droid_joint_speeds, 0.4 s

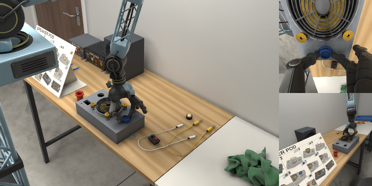R joints 13 67 7 129 41 -24 -50, 463 -83 95, 3 -16 -99, 100 0 3, 35, tips 0 -30 176, 30 95 176, 0 28 178, -30 96 176. Torso joints 884. Base. Camera -168 -977 996, 51 64 -58, 78 -62 0

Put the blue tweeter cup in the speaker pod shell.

[0.03, 0.00, 0.01, 0.00, -0.02, 0.01, 0.00, 0.76, 0.000, -0.036, 0.010, 0.000, 0.000, 0.000, 0.000, 0.056, 0.018, 0.000, 0.000, 0.000, 0.000, 0.000, 0.000, 0.000]
